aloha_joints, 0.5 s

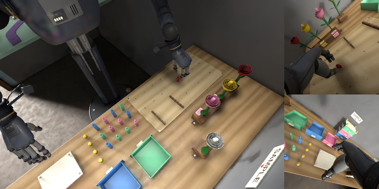R joints 43 82 -63 133 -142 59 -117, 430 -310 214, 0 0 -100, 100 0 0, 96, tips 15 -12 123, 21 106 124, 4 106 125, -13 107 122, -28 104 102. L joints -23 52 -3 119 23 -53 39, 400 368 76, 0 0 -100, -100 -10 0, 28, tips 15 -25 125, 23 -68 126, 7 -68 126, -9 -40 66, -21 -39 59. Torso joints 820. Base. Camera 772 -32 742, -48 21 -85, 54 84 -10
[-0.403, 0.915, -0.055, 2.071, 0.401, -0.920, 0.672, 0.29, 0.015, -0.025, 0.125, 0.023, -0.068, 0.126, 0.007, -0.068, 0.126, -0.009, -0.040, 0.066, -0.021, -0.039, 0.059, 0.749, 1.430, -1.108, 2.318, -2.470, 1.027, -2.035, 1.00, 0.015, -0.012, 0.123, 0.021, 0.106, 0.124, 0.004, 0.106, 0.125, -0.013, 0.107, 0.122, -0.028, 0.104, 0.102, 0.820, 0.000, 0.000, 0.000]

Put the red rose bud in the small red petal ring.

[-0.377, 0.848, -0.116, 1.970, 0.342, -0.844, 0.645, 0.29, 0.015, -0.025, 0.125, 0.023, -0.068, 0.126, 0.006, -0.068, 0.126, -0.009, -0.040, 0.066, -0.021, -0.039, 0.059, 0.749, 1.430, -1.108, 2.318, -2.470, 1.027, -2.035, 1.00, 0.015, -0.012, 0.123, 0.021, 0.106, 0.124, 0.004, 0.106, 0.125, -0.013, 0.107, 0.122, -0.028, 0.104, 0.102, 0.820, 0.000, 0.000, 0.000]
